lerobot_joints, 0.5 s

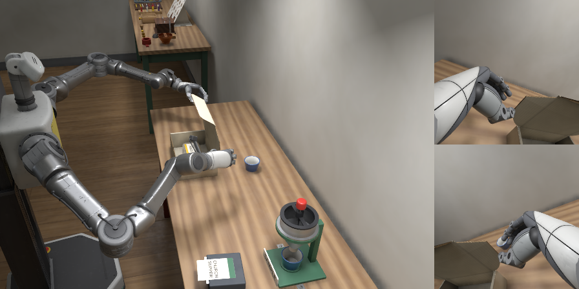R joints 34 67 -29 114 48 -37 102, 719 -278 986, 35 81 -47, 92 -39 0, 26, tips 15 30 134, 25 72 135, 7 71 135, -11 73 131. L joints 75 65 -76 94 94 -13 70, 793 168 987, 7 -88 -47, -100 -8 0, 26, tips 15 -30 134, 25 -72 136, 6 -72 136, -11 -72 131. Torso joints 602. Base. Camera 220 -1410 1832, 33 77 -55, 92 -38 1
{"right_j1.pos": 33.9, "right_j2.pos": 66.8, "right_j3.pos": -29.2, "right_j4.pos": 113.8, "right_j5.pos": 48.2, "right_j6.pos": -36.9, "right_j7.pos": 102.1, "right_grip.pos": 25, "right_thumb_x.pos": 15.1, "right_thumb_y.pos": 29.5, "right_thumb_z.pos": 134.0, "right_index_x.pos": 24.9, "right_index_y.pos": 71.8, "right_index_z.pos": 135.4, "right_middle_x.pos": 6.6, "right_middle_y.pos": 71.3, "right_middle_z.pos": 135.3, "right_ring_x.pos": -11.4, "right_ring_y.pos": 72.5, "right_ring_z.pos": 131.0, "left_j1.pos": 75.0, "left_j2.pos": 65.0, "left_j3.pos": -76.0, "left_j4.pos": 94.1, "left_j5.pos": 93.9, "left_j6.pos": -13.2, "left_j7.pos": 70.2, "left_grip.pos": 25, "left_thumb_x.pos": 15.1, "left_thumb_y.pos": -29.7, "left_thumb_z.pos": 134.2, "left_index_x.pos": 24.8, "left_index_y.pos": -71.6, "left_index_z.pos": 135.5, "left_middle_x.pos": 6.5, "left_middle_y.pos": -71.7, "left_middle_z.pos": 135.5, "left_ring_x.pos": -11.2, "left_ring_y.pos": -72.2, "left_ring_z.pos": 131.3, "t1.pos": 602.0, "forward.pos": 0.0, "left.pos": 0.0, "turn_left.pos": 0.0}

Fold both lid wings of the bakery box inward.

{"right_j1.pos": 35.8, "right_j2.pos": 60.8, "right_j3.pos": -30.1, "right_j4.pos": 115.1, "right_j5.pos": 40.9, "right_j6.pos": -42.8, "right_j7.pos": 106.4, "right_grip.pos": 13, "right_thumb_x.pos": 16.0, "right_thumb_y.pos": 35.5, "right_thumb_z.pos": 134.0, "right_index_x.pos": 24.9, "right_index_y.pos": 63.9, "right_index_z.pos": 135.5, "right_middle_x.pos": 6.6, "right_middle_y.pos": 63.3, "right_middle_z.pos": 135.4, "right_ring_x.pos": -11.4, "right_ring_y.pos": 66.0, "right_ring_z.pos": 131.1, "left_j1.pos": 74.1, "left_j2.pos": 61.5, "left_j3.pos": -76.7, "left_j4.pos": 95.9, "left_j5.pos": 72.6, "left_j6.pos": -12.5, "left_j7.pos": 90.5, "left_grip.pos": 11, "left_thumb_x.pos": 16.5, "left_thumb_y.pos": -36.2, "left_thumb_z.pos": 134.1, "left_index_x.pos": 24.9, "left_index_y.pos": -62.3, "left_index_z.pos": 135.6, "left_middle_x.pos": 6.5, "left_middle_y.pos": -62.2, "left_middle_z.pos": 135.6, "left_ring_x.pos": -11.2, "left_ring_y.pos": -64.1, "left_ring_z.pos": 131.3, "t1.pos": 603.2, "forward.pos": -0.1, "left.pos": -0.1, "turn_left.pos": 0.0}
